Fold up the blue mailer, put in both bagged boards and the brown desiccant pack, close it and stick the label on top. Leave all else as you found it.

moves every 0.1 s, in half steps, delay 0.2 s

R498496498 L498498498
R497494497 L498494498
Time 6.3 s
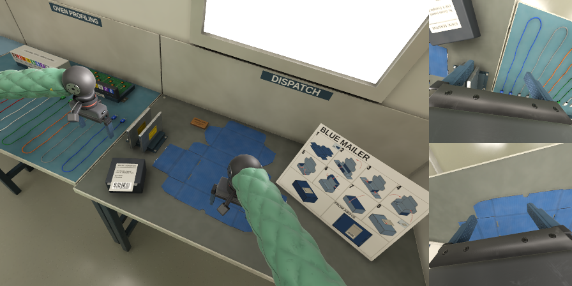C549 R536675333500600500406500534110e544575214 L414668399500600500406500534110e290639394

R498488498e500490520 L498488498e508496500
R498478498e500480520 L498480498e508486500
R498470498e500470520 L496472499e508478500
R497462497e500464520 L496464499e508472500
R497454497e500456520 L498454498e510462500
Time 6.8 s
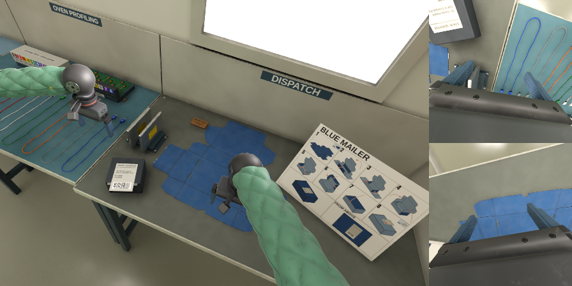C549 R536673333500600500406500534110e544571214 L414665399500600500406500534110e290635394

R497448497e500452518 L498448498e511456502
R498442498e498452519 L498442498e511454502
R498446498e498456519 L498448498e511460502
R498456498e500460520 L498458498e510468500
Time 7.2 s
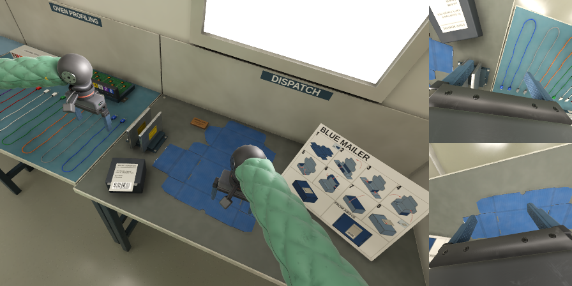C549 R536663333500600500406500534110e544562213 L414655399500600500406500534110e290625394

R498456498e500458520 L498458498e510464500
R498456498e500456520 L498458498e510464500
R495454497e500456520 L498456498e510464500
R495452497e500454520 L496452499e510460500
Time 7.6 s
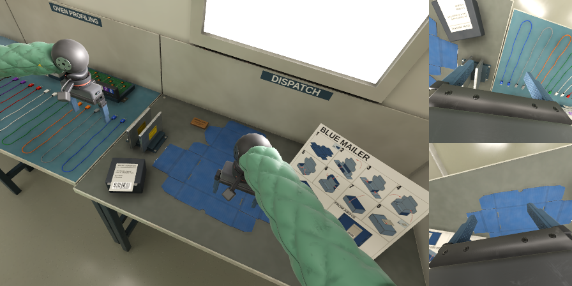C549 R536653333500600500406500534110e544553213 L414646399500600500406500534110e290617394

R498450498e498452521 L496452499e510458500
R498454498e499456523 L498456498e510462500
R498458498e501460522 L498458498e510466500
R498454498e500456520 L498454498e510462500
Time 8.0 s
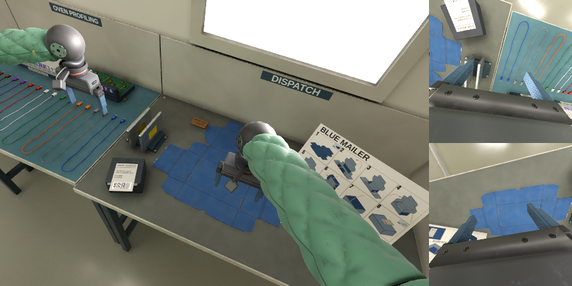C549 R536644333500600500406500534110e544544213 L414636399500600500406500534110e290607394

R497454497e500456520 L498456498e510462500
R497452497e500454520 L498454498e510462500
R497452497e499454523 L495454497e510460500
R498454498e499454523 L495454497e510462500
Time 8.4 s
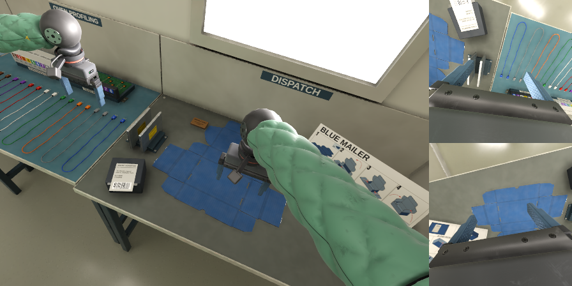C549 R536634333500600500406500534110e544535213 L414626399500600500406500534110e290598394

R496456499e499458523 L498456498e511464502
R498460498e501460522 L498460498e513468501
R497454497e500458520 L498458498e513464501
R497454497e500456520 L498456498e510462500
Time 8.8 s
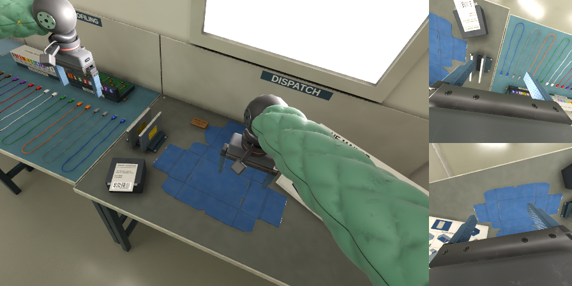C549 R536626333500600500406500534110e544526213 L414618399500600500406500534110e290590394

R497456497e501456522 L498458498e510464500
R497454497e499454525 L496456499e510462500
R498450498e499452523 L496452499e511460502
R496454499e499456523 L495454497e513462501
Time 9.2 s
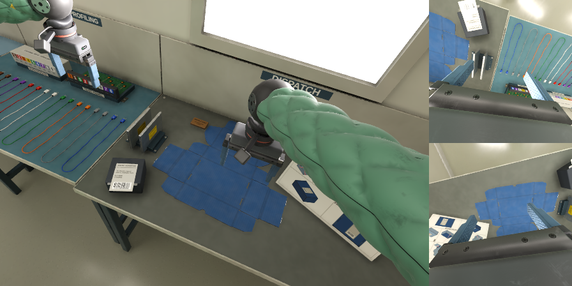C549 R536616333500600500406500534110e544517213 L414609399500600500406500534110e290581394

R495460497e501460524 L497460497e513466501
R497460497e501458524 L498462498e512466499
R498464498e502458526 L498466498e510468500
R498472498e500466527 L498472498e510476500
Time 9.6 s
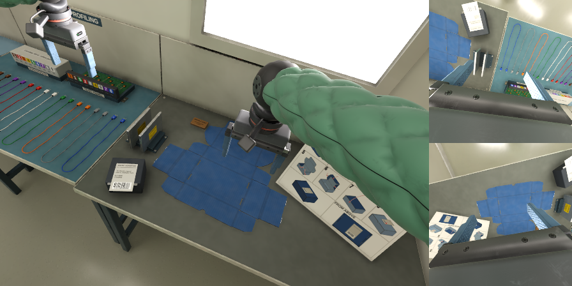C549 R536608333500600500406500534110e544509213 L414600399500600500406500534110e290572394

R497482497e499480525 L496482499e510488500
hold
hold
hold
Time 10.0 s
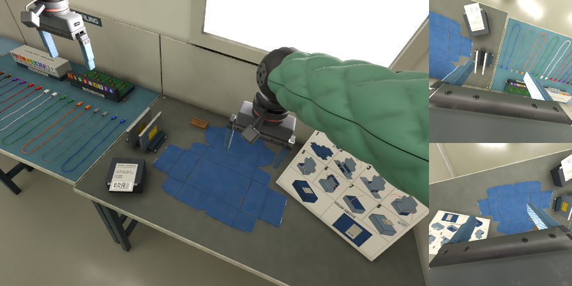C549 R536605333500600500406500534110e544504213 L414597399500600500406500534110e290568394

hold
L499496494500500498500
L502500491497498497500
L508504488495496495500e510510500
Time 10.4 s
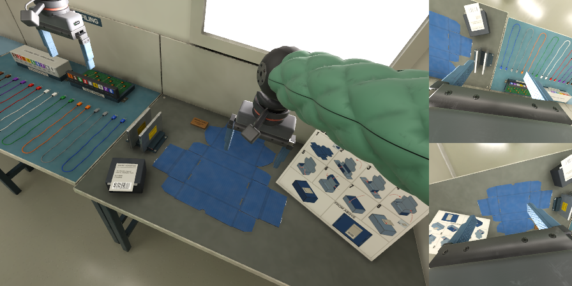C549 R536605333500600500406500534110e544504213 L414597399500600500406500534110e290568394

L511506483492494491500e510510500
L516508480490492490500e510512500
L517512476487490488500e512518499
L524510470485488485500e506518499
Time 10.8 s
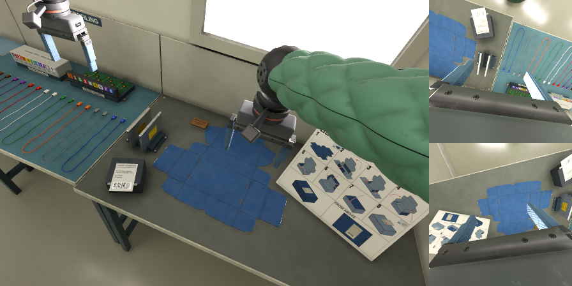C549 R536605333500600500406500534110e544504213 L417599396506600494405507530110e289570394

L528512467482486483500e508522498
L531512463480484482500e510526498
L534510458475482481500e505530497
L534506458473480479500e503532495
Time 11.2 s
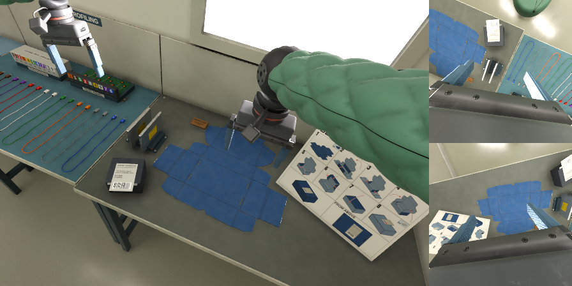C549 R536605333500600500406500534110e544504213 L423602390518597483404521518110e289574393

L539504455469476478500e503532495
L541500452465474479500e505536495
L543494452461472480500e507536494
L545492452457470479500e505538493
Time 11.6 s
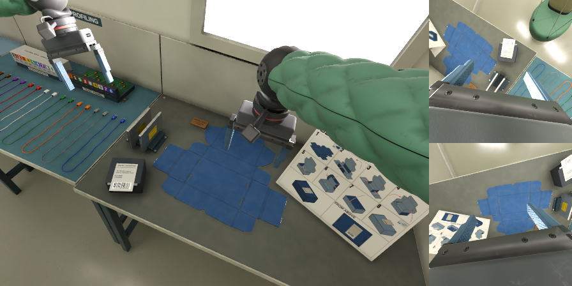C549 R536605333500600500406500534110e544504213 L432604381536587467407537495110e287579392

L544484456453466479500e502542491
L542480458447464481500e500546490
L541472465443464482500e504546489
L541468473439462484500e501546487
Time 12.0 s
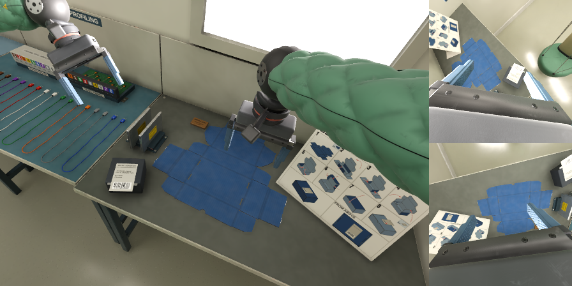C549 R536605333500600500406500534110e544504213 L442601371557566451418541460110e286587391

L539464481435460485500e503546487
L537464490432460488500e499550486
L531464504428460489500e499554484
L528464516426460489500e498554482
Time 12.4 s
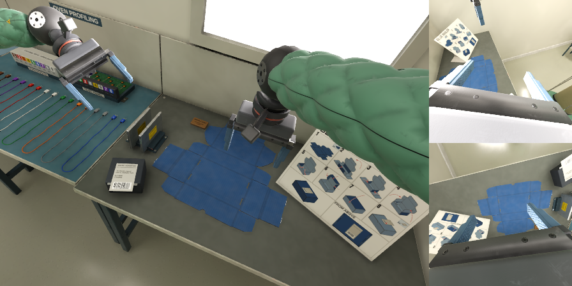C549 R536605333500600500406500534110e544504213 L451595367577535447439520423110e283595388

L522468528420458490500e498554480
L517476539419460493500e497554478
L511488551417460493500
L505498560415460496500
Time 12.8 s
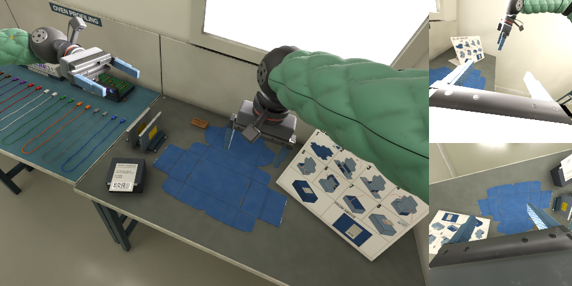C549 R536605333500600500406500534110e544504213 L457589373593503463465472411110e280604384

L497510570411460495500
L489522574413460494500
L482544578411458495500
L474556577411458496500
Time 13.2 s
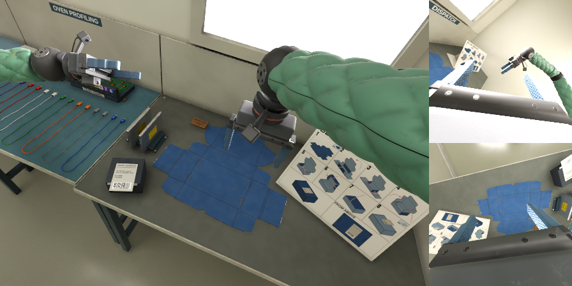C549 R536605333500600500406500534110e544504213 L457592390599485501488418445110e277613379

L465576577409458495500e494550473
L456590573411456495500e492550471
L450604562415456496500e494546473
L443612549418454497500e494540473
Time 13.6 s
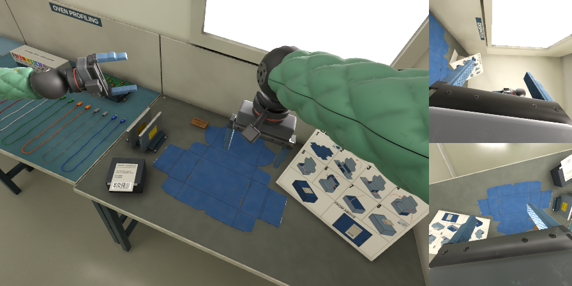C549 R536605333500600500406500534110e544504213 L449610407592496539493400506110e274623373

L436622536420454499500e494538473
L429632523420452501500e494538473
L424632508427452501500e495534475
L419632495429450505500e495530477
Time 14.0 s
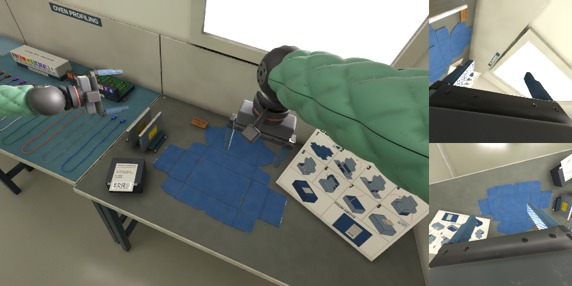C549 R536605333500600500406500534110e544504214 L438634414577522560483416552110e270631367

L414626488432448506500e495524478
L407616487432446508500e493514487
L405592494436448508500e491498498
L409562505444452508500e492484510
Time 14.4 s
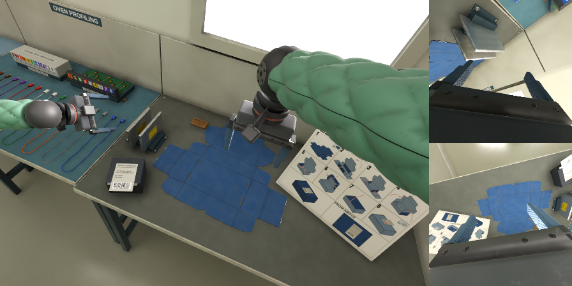C549 R536604333500600500406500534110e544504214 L420662412551557564460450577110e266636362

L417536514450456507500e494472520
L426518516456460505500e495466524
L429506513459462507500e497464523
L434502506463466508500e498468521
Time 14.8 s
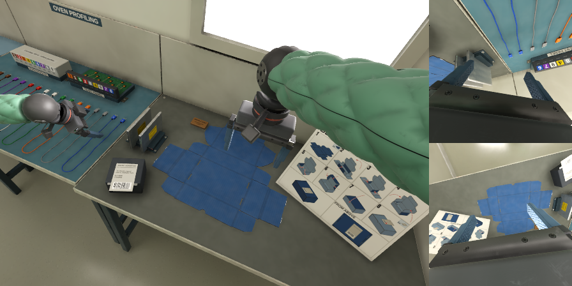C549 R536604333500600500406500534110e544504214 L401672414526583549434479572110e262631364

L439496501465468508500e498470521
L442494498467468507500e498472519
L446488497471470506500e499474516
L450488494473474508500e501478514
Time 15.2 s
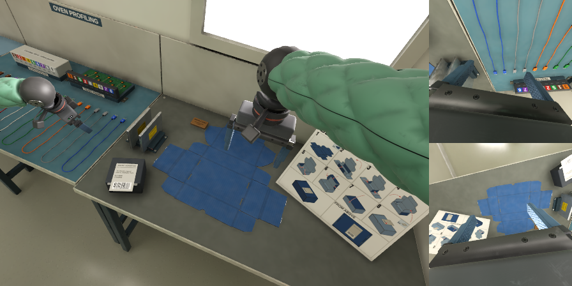C549 R536604333500600500406500534110e544504213 L388672415512594531419492558110e259625367

L456486493475476507500e503480512
L459484492477478507500e503480512
L463484491481480506500e502484510
L469484490483484506500e504488509
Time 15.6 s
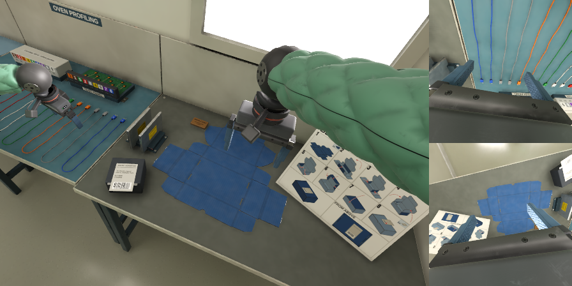C549 R536604333500600500406500534110e544504214 L380670414504599517411496545110e256619369

L474482491485486505500e506488511
L476484493487488505500e508490509
L480488494489490504500e508494507
L485490495493492504500e509496506
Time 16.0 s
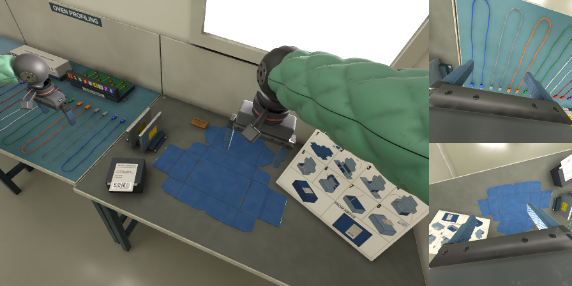C549 R536605333500600500406500534110e544504213 L375667412499600505407497536110e255616370

L489492496495496503500e509498506
L491494498
hold
hold
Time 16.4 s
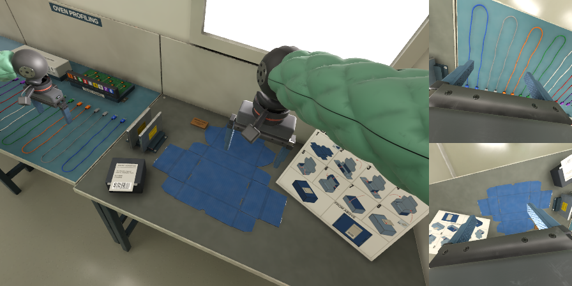C549 R536605333500600500406500534110e544504213 L373666411496600501405496532110e254615371

L498496498
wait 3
L496496499
L495496497
L495496497
hold
hold
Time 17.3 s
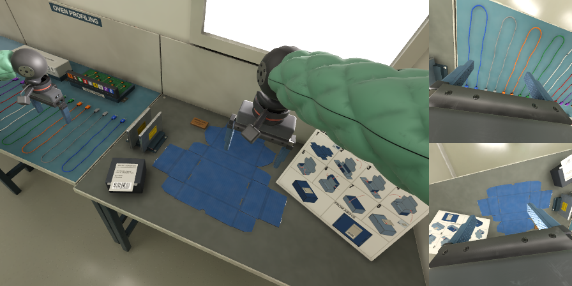C549 R536605333500600500406500534110e544504213 L372665411496600501405496532110e254615371

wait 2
R499494496
R503494493
R508494490502502500500
R512494487502504498500
R513492485
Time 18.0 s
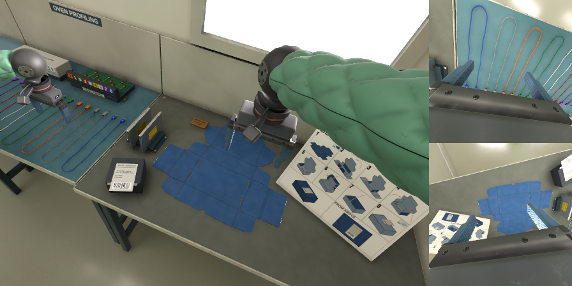C549 R537604332500600500406500534110e544505212 L372665411496600501405496532110e254615371

R515492483500502500500
R521492481500504500500
R524494478502506498500
R525494474502506498500e501502494
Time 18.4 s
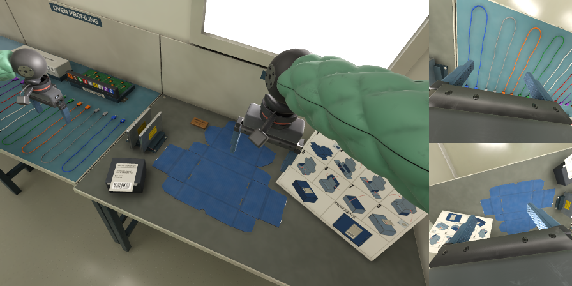C549 R541604329500600501407500537110e545507208 L372665411496600501405496532110e254615371

R527494472
R529494471500504500500
R529496471502506500500
R530498469502508500500
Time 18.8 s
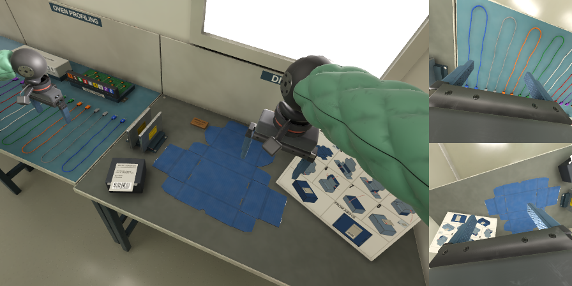C549 R547603325501600501408500539110e545511201 L372665411496600501405496532110e254615371

R529500465500508500500
R529502465500506500500
R527504466500506500500
R525506466500506500500
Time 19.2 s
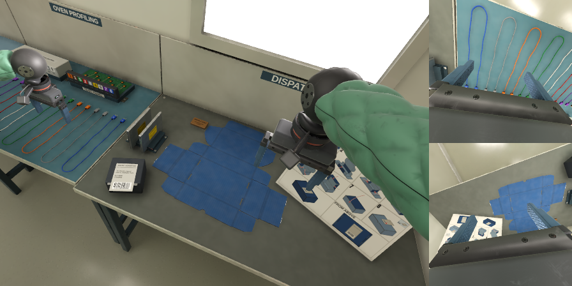C549 R554604318501600502410500544110e546518193 L372665411496600501405496532110e254615371

R525508466502506500500
R523512466502506500500
R522514467500506502500
R520516469500504502500
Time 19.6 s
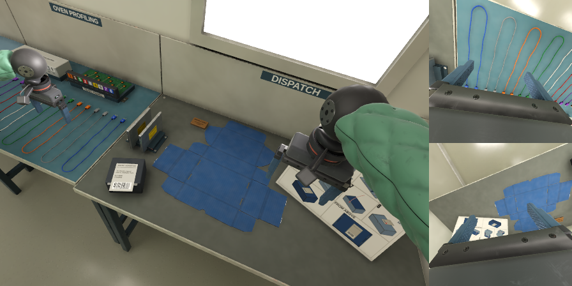C549 R560607312500600503412499548110e547526185 L372665411496600501405496532110e254615371

R516520472500504502500e505534495
R511524475500504502500e508556490
R506526480501502504500e509568494
R503528485501500504500e511584496
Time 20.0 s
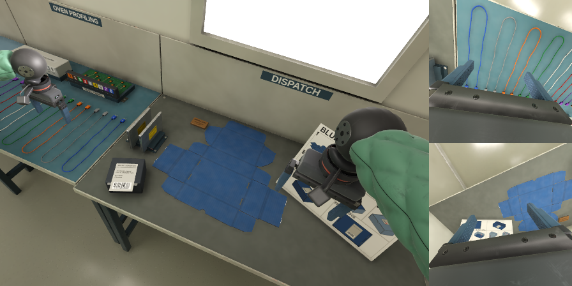C549 R565611307498600504414497551110e547532181 L372665411496600501405496532110e254615371

R500532490499500504500e512596499
R497530497501500504500e512602508
R492534502501500504500e512618508
R488528509501498504500
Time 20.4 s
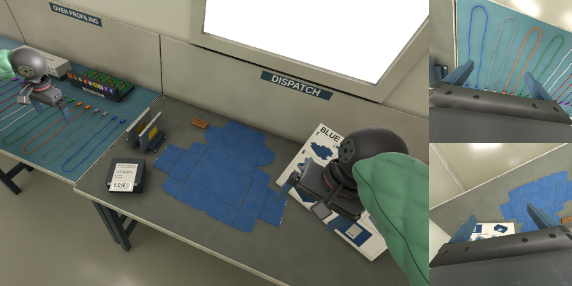C549 R566620305495600504415493552110e548542179 L372665411496600501405496532110e254615371

R485530515501496504500
R481534518499496504500e508616529
R481530525500496502500e506610538
R476524532500494502500e505598544
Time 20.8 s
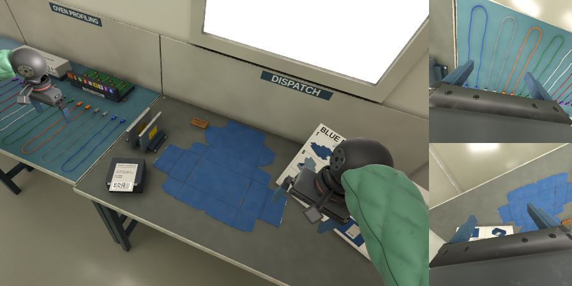C549 R565626308492600504414490551110e549558181 L372665411496600501405496532110e254615371

R473526534500494502500e504590548
R471520539500492502500e503584554
R470516541500492502500e503570554
R466516544500492500500e503566561
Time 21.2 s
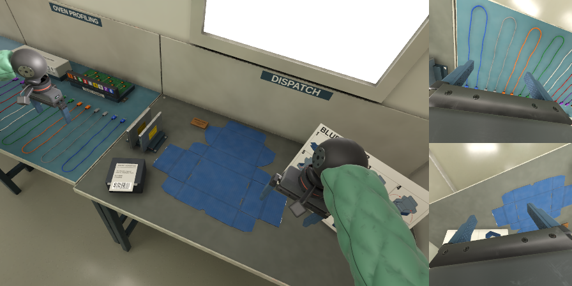C549 R559633317489599504412489546110e550572188 L372665411496600501405496532110e254615371

R465510548500492500500e502562565
R465506548500490500500e500554567
R464504551500490500500e499552572
R464502553500490498500e499544572
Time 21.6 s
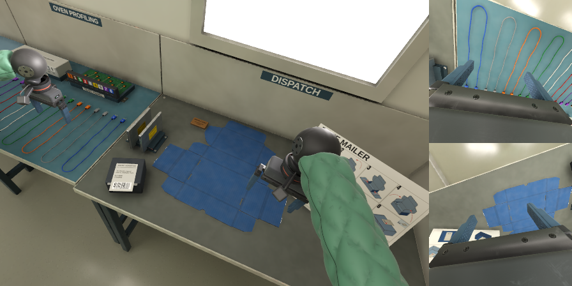C549 R553636326488599503410488541110e550581199 L372665411496600501405496532110e254615371

R462498553500490498500e498540576
R462494551499490496500e497532572
R462492551501490496500e497528572
R462488551501490496500e496524575
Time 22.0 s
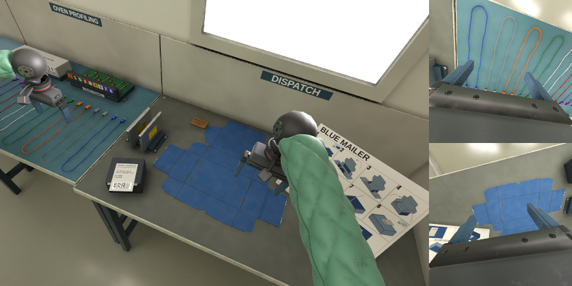C549 R545637339490599501406490533110e550587211 L372665411496600501405496532110e254615371

R465486548499490496500e495520573
R465486546499490496500e495514571
R465484546501490494500e493514571
R466480544501490494500e492510569
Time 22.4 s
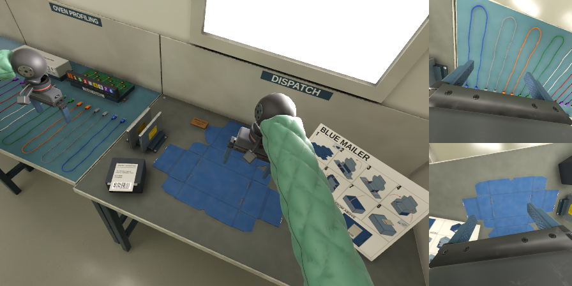C549 R538635350492600500404493526110e550590223 L372665411496600501405496532110e254615371

R466482540499492496500e492508567
R469480537499492496500e493506561
R472480533501492494500e492504557
R474480530501492494500e491502555
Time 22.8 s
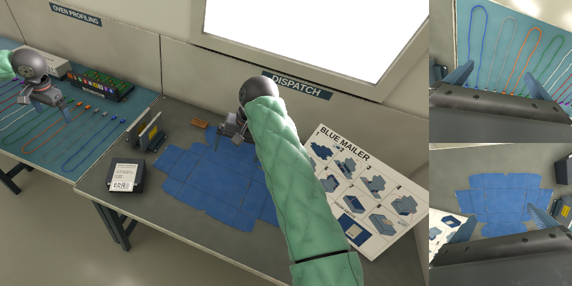C549 R532632358496600499402496521110e549590234 L372665411496600501405496532110e254615371

R475480528501494494500e491500553
R479482525501496496500e492500549
R480484521499496496500e491502545
R483486518499496496500e492500541
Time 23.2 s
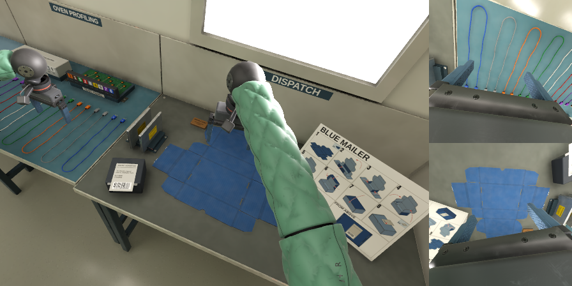C549 R527629365500600499401500515110e548588241 L372665411496600501405496532110e254615371

R485486515501496496500
R486488511
R488490509500498498500
R491490506
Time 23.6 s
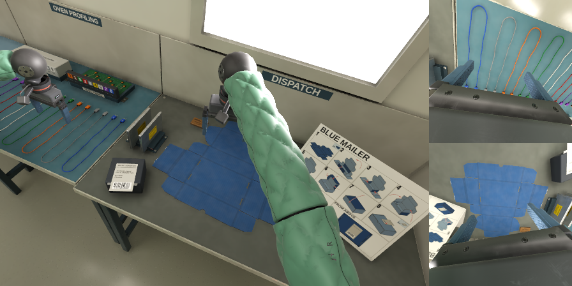C549 R524626369503600499401503513110e548588246 L372665411496600501405496532110e254615371

hold
hold
hold
hold
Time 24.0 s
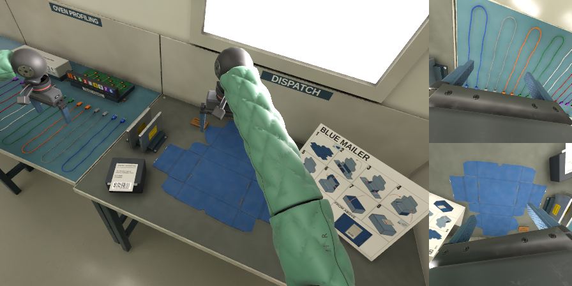C549 R523626370503600499401503512110e547588247 L372665411496600501405496532110e254615371

hold
R495494497
R493492497
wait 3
B500499499
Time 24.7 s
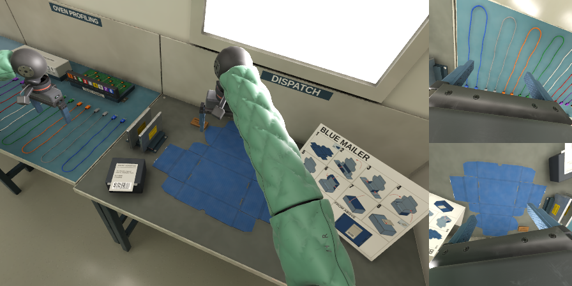C549 R523625370503600499401503512110e547587247 L372665411496600501405496532110e254615371

B502493496
B504484492
B505475488
B506467483
B508459478
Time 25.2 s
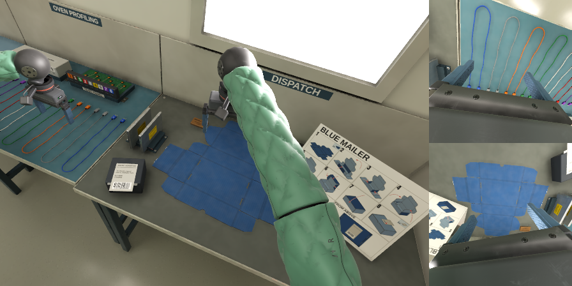C549 R531624366504600499401504514110e554588242 L381665410497600501406497534110e264615372

B510454476
B510450474
B510447472
B510447472
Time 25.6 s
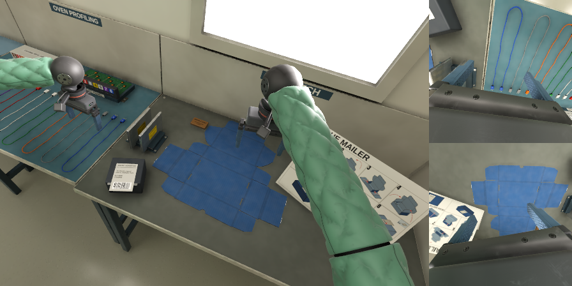C549 R557625352503600499402503520110e574587225 L411665405496600501408496540110e294615375

R495494497 B510448472
B510452474
B509456476
B507463480
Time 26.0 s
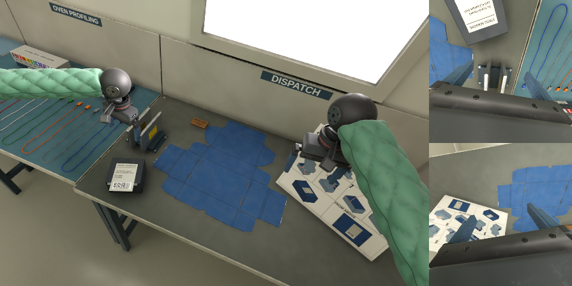C549 R590625331503600498404503528110e596587203 L448665396496600501412496547110e328615376

B506471484
B505479489
B502490495
hold
